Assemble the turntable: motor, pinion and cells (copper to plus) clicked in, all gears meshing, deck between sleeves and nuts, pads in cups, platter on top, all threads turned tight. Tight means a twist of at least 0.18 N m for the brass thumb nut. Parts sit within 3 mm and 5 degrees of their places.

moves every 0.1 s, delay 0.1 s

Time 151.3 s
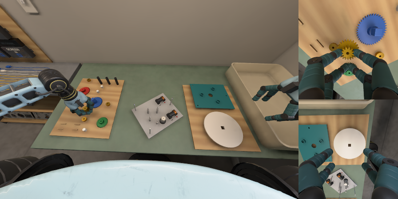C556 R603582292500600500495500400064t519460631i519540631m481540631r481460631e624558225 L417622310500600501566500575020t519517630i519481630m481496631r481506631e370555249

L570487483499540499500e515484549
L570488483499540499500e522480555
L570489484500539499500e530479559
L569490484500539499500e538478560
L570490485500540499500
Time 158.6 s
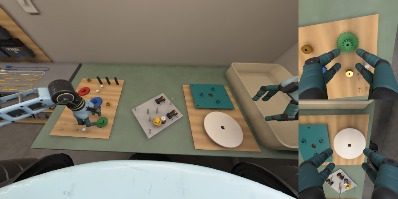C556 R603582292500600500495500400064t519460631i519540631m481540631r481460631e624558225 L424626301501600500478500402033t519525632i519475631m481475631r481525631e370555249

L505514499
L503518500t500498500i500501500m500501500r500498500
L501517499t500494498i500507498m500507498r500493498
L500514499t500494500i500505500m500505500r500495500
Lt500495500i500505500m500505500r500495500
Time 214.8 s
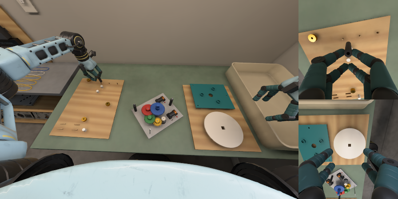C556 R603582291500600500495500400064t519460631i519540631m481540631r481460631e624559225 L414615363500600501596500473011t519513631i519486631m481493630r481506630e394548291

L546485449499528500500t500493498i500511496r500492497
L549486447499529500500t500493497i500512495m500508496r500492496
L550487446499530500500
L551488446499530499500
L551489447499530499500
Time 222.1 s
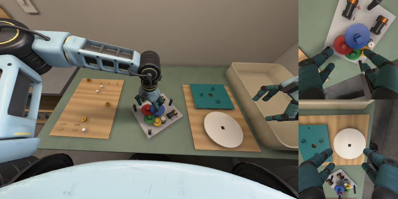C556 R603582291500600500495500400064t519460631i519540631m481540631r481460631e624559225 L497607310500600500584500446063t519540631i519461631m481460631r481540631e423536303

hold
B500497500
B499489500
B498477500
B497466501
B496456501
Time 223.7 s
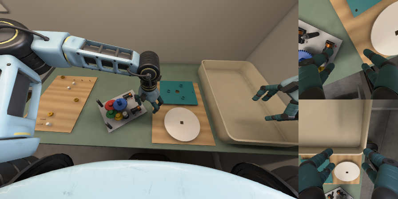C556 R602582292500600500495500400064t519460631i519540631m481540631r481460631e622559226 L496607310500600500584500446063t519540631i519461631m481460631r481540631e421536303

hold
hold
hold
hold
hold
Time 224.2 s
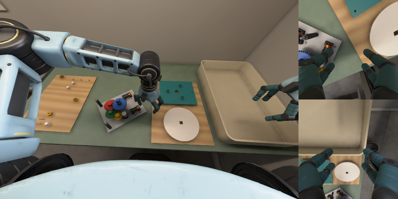C556 R603582291500600500495500400064t519460631i519540631m481540631r481460631e624559225 L497607310500600500584500446063t519540631i519461631m481460631r481540631e423536303

hold
hold
R491502507500493501500t500494500i500506500m500506500r500494500 L500502504500490500500
R484506517500485503500t500482500i500518500m500518500r500482500 L502504511500479500500
R473511530501475505500t500477500i500525500m500525500r500475500 L505508520500463500500
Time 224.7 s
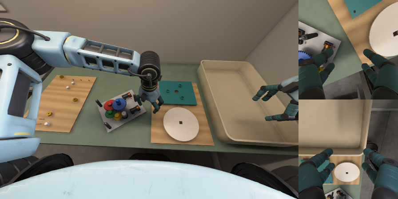C556 R603582292500600500497500400066t519458631i519541631m481541631r481459631e624559226 L497608310500600500585500448063t519540631i519461631m481460631r481540631e423536304

R465514540502467506500t500481499 L507511528500452500500
R459518547504461507500 L508513534500444500500
R457520550505458508500 L508514538501440500500
R457523552506457509500 L508514540501438500500e521506504
R457525552507457509500 L508515541501437500500
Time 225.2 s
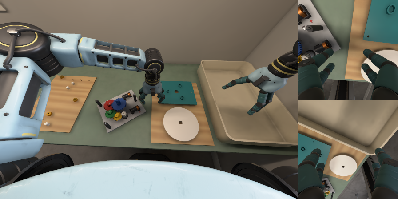C556 R589588309491600499543503410112t519434631i519565631m481565631r481435631e624549241 L501612322500600499599500515063t519540631i519461631m481460631r481540631e428538305

R459528553508458509500e483484552 L507515543501437500500
R459530553509458508500 L506516545501438500500
R461533552511459508500 L504517544501441500500
R462537551511461508500 L502518541501446500500
R467541546511466507500 L501517532501457500500
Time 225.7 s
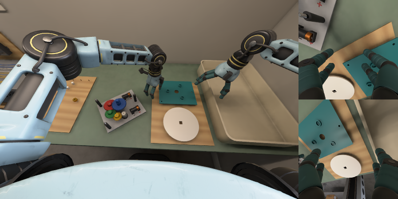C556 R571601332479598499587518454112t519434631i519566631m481566631r481434631e616543263 L504619341500600499547501588063t519540631i519461631m481460631r481540631e439543306

R472543539510471506500 L500515522502470500500
R480540527508480504500 L499509512502483500500
R488532515506488503500 L499504504
R494519506
R498509501
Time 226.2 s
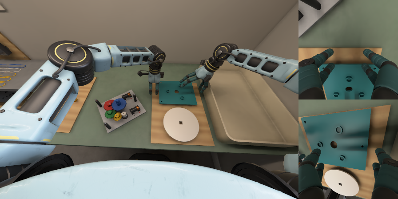C556 R560618347471596500596529493112t519434631i519566631m481566631r481434631e607549278 L504625351500600500505500600063t519540631i519461631m481460631r481540631e445548306

hold
R499500499
hold
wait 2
R498503500500499499500 L500504500
R498508502 L500508500
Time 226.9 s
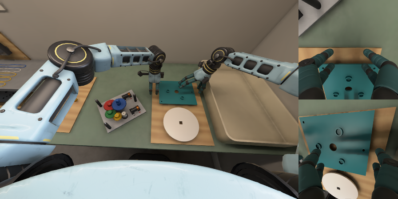C556 R560620348471596501595530495112t519434631i519566631m481566631r481434631e607550279 L505625351500600500505500600063t519540631i519461631m481460631r481540631e445548306

R498513502 L501514500
R498516502 L500517500
R499516500 L500517500
R499514499501499500500 L500514499
R497510499 L501510498
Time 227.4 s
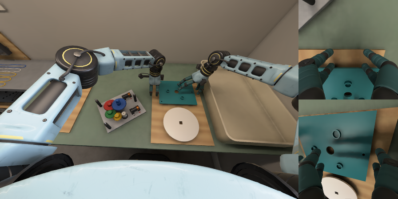C556 R560626349471596501596529495112t519434631i519566631m481566631r481434631e605552280 L505631351500600500505500600063t519540631i519461631m481460631r481540631e447552306

R496506499 L502506499
R494503499 L503503499
R493501499 L504501499
R491500499 L505500498
R490499499 L506499498
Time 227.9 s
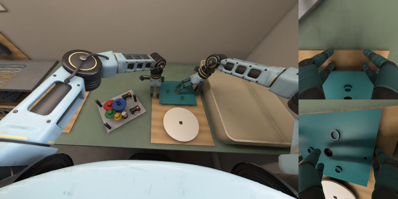C556 R558629349471596501596529496112t519434631i519566631m481566631r481434631e605554281 L506634351500600500505500600063t519540631i519461631m481460631r481540631e449554306

R489499499 L506499498
R490499499e495498506 L506499498
R491499500e496498505
Ri500491504m500492504e496498504 L504499498500500499500
Ri500488505m500488505
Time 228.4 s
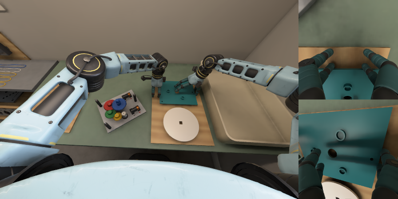C556 R555629349472596501596528496112t519434631i519575627m481574627r481434631e603553282 L508634351499600500505500600063t519540631i519461631m481460631r481540631e451555306

R495498499500500501500i500485506m500486506 Lm500500499
Ri500483507m500483507
R495496499i500482508m500482508 L502497498r500501500
R495487499i500480508m500480508 L502487497
R492476498i500479508m500479508 L501476496
R483468496500498501500i500478508m500479507 L492467491500498499500
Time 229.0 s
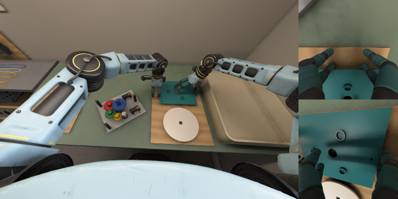C556 R556628349472596501596528496112t519434631i519573628m481573628r481434631e603553282 L508633351499600500505500600063t519540631i519461631m481460631r481540631e451554306

R471465493500495501500i500478507m500478507 L481464485500495499500
R456467490500492501500i500477507m500477507 L467467478500493499500
R446470487500490501500i500476507m500477507 L457471473500491499500
R439476485500489502500i500476507m500476507 L452475469499490499500m500500501e445471491
R437479485500489502500i500475507m500476507e475490518 L451478467499489499500e445473486
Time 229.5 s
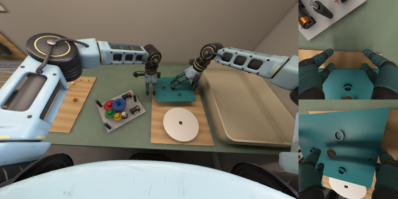C556 R545616347473596499596527503112t519434631i519570629m481570629r481434631e601548284 L497621346499600501498499600063t519540631i519461631m481460631r481540631e435543306

R436482484500489502500i500475507m500475507e471491520 L450481467499489499500
R435484483500488502500i500474507m500474507e468492520 L450483467499489499500
R434487483500488502500i500473507m500473507e465494520 L450486467499489499500
R434488483499488502500i500473507 L450487468499489499500
R434489483499488503500i500472507m500472507 L451488468500489499500
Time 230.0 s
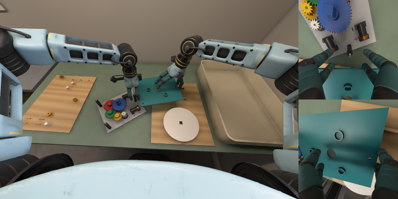C556 R521608341474596495595527518112t519434631i519569630m481569630r481434631e590543291 L474613332499600500481500598063t519540631i519461631m481460632r481540631e410533297

R433490482500488503500 L451489468500488499500
R433492481500488503500i500471507m500472507 L452491468500488500500
R433493481500488503500m500471507 L452492468499489500500m500499499e454516457
R433495481499488503500i500470507 L452494469500489500500r500501499e456524453
R433497480499488503500m500470507 L453495470500489499500e458534448
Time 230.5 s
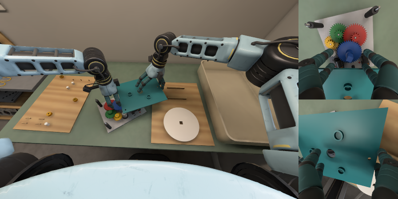C556 R496605336475596490590526534112t519434631i519568630m481569630r481434631e573542299 L451610318500600500465500594063t519540631i519461631m481460631r481540631e388534280

R433499480499489503500i500470507m500470507 L453498471500489500500r500500499
R435502480499489503500 L456501472500489500500
R446506482499491503500i500469507m500469507 L465505477500491500500
R459509485499493503500 L477508484500494500500
R475507488m500469507 L490506492r500501501
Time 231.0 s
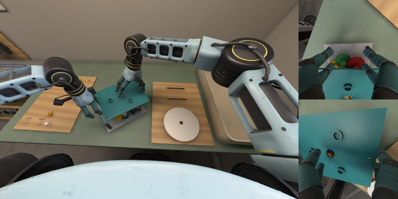C556 R472605330478596486584526547112t519434631i519567631m481568630r481434631e551544301 L430610306500600500450501587063t519540631i519461631m481460631r481540630e373549256

R485504491i500469507 L499503498
Rm500469507
R493500493499499503500
Rm500468506 Lm500499501
Ri500469506 L506498501502500499500
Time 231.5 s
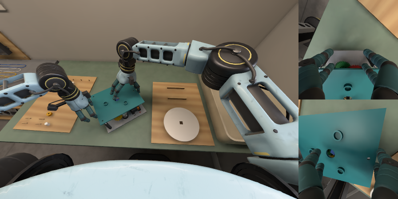C556 R467607329478596486582527550112t519434631i519567631m481567631r481434631e546546300 L425612303499600499448501585063t519540631i519461631m481460631r481540631e371553250

hold
Ri500469506m500468506 L506497502
Ri500469506
R495501493499499503500 L507498503501500500500
R496503493499499504500 L508500503501500501500
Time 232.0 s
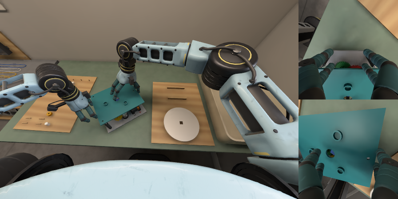C556 R467607329478596486582526550112t519434631i519566631m481566631r481434631e546546301 L425612303499600499447500585063t519540631i519461631m481460632r481540631e371553250

R496505493 L508502503
R495505493 L507503503m500499499
R494505493 L506504503r500500499
R493506493 L506504503
R493506493 L506505502
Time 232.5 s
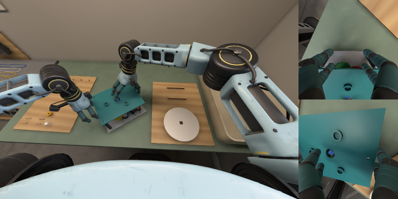C556 R467609329477596486582527551112t519434631i519566631m481566631r481434631e548547301 L426614303498600499447500585063t519540631i519461631m481460631r481540631e371552252

R494506493m500468506 L506505502
R494506492 L506505502
R494507492i500469505 L506505503
R494507493 L506505503
R494507493 L506505502r500501501
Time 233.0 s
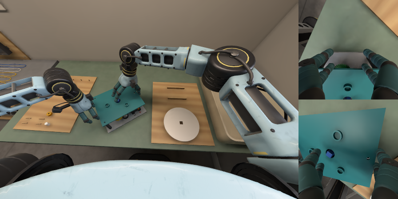C556 R467612329477596486582527551112t519434631i519566631m481566631r481434631e547549301 L426617303498600499447500585063t519540631i519461631m481460631r481540631e371553252

R494506493 L506504502
R493506492 L506504502
R493506493 L506505503
R493505493
hold
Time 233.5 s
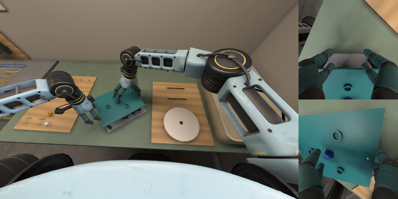C556 R467616329477596486582527551112t519434631i519565631m481566631r481434631e547550301 L426620303498600499447500585063t519540631i519461631m481460631r481540631e372553253

Ri500470506 L506499502
hold
hold
R496499494i500471506m500469506 L504498501
R499499496 L501498500501501499500m500500501
R501499497 L499498498r500501499
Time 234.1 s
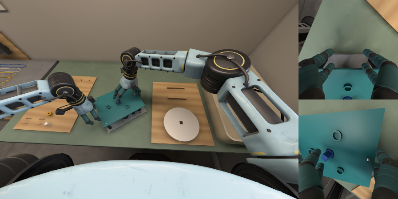C556 R468616330477596486582527551112t519434631i519565632m481565632r481434631e547551301 L426621303498600499447500585063t519540631i519461631m481460631r481540631e371553252

R502499498 L497498497
R503499499i500476504m500475504 L495498495
R502498499499500502500i500480503m500479503 L494498494
R501495498i500485502m500484502 L494495495
R499492497i500490501m500488501 L496492496m500500499
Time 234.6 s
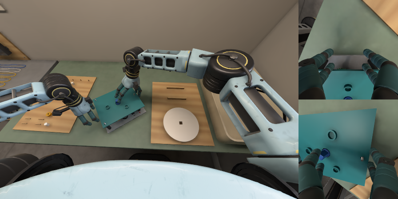C556 R470616331475596485581529550103t519434631i519553635m481553635r481434631e548551301 L423620302499600500448499585063t519540631i519461631m481460632r481541631e370555248

R499486497i500493501m500491501 L498487498r500499501
R499482496t500501500i500495501m500494501 L499483499
R503479495499502500500i500497501m500496501 L497482502500497500500
R509478493499505499500t500506500i500503499m500502499r500506500 L491483507500493500500t500494500i500506500m500506500r500494500
R524478488498511497500t500513500i500508497m500508497r500512500e526481499 L479490520500485500500t500488500i500512500m500512500r500489500
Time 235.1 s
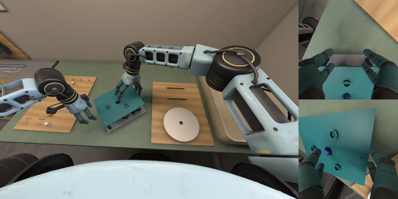C556 R471610330475596485582529549103t519435631i519554635m481554635r481434631e551548301 L422615302499600500446499584063t519540631i519461631m481460631r481540631e370555246

R541479485497518496500t500512500i500510497m500510497r500512500e541476497 L466498533500476500500t500488500m500512500r500488500
R556480481495524494500t500512500i500508497m500508497r500511500e554473492 L453507546500467500500t500496500i500503500m500504500r500496500
R565481479494528493500t500512500r500511500 L444513553501461500500t500489497i500518495m500518496r500482495
R568481477494530492500t500511500r500511500 L438517556501458500500t500497500i500504500m500505500r500495500
R570482476495531492500t500505500m500501500r500510500 L437520556501457501500t500489497i500517495m500516496r500483495
